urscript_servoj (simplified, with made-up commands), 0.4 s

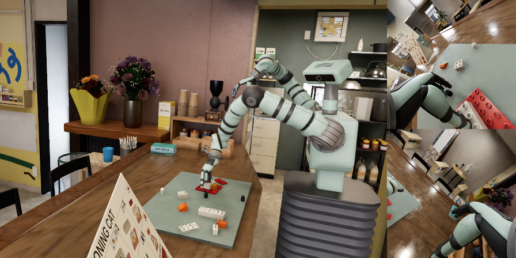R joints 132 65 -81 108 -114 105 -141, 421 -104 420, 0 0 -100, 100 0 0, 81, tips 13 -10 103, 18 89 104, 3 90 105. L joints 118 32 -142 93 124 -75 170, 499 239 52, 0 0 -100, -13 -99 0, 51, tips 13 4 105, 13 -82 106, 5 -37 62. Torso joints 311. Base. Camera 215 1400 526, 29 -94 -19, -95 -31 6
right: servoj([2.2964, 1.1330, -1.4119, 1.8784, -1.9938, 1.8393, -2.4686])
right: rq_move(0)
right: set_thumb([0.013, -0.010, 0.103])
right: set_index([0.018, 0.089, 0.104])
right: set_middle([0.003, 0.090, 0.105])
left: servoj([2.0621, 0.5620, -2.4719, 1.6242, 2.1683, -1.3032, 2.9588])
left: rq_move(95)
left: set_thumb([0.013, 0.004, 0.105])
left: set_index([0.013, -0.082, 0.106])
left: set_middle([0.005, -0.037, 0.062])
set_torso([0.311])
set_base([0.000, 0.000, 0.0000])

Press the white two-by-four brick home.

right: servoj([2.2910, 1.1281, -1.4150, 1.8672, -1.9948, 1.8347, -2.4743])
left: servoj([2.0091, 0.5326, -2.4737, 1.5828, 2.1460, -1.2828, 2.9651])
left: rq_move(96)
left: set_thumb([0.012, 0.004, 0.105])
set_base([0.000, 0.000, 0.0001])
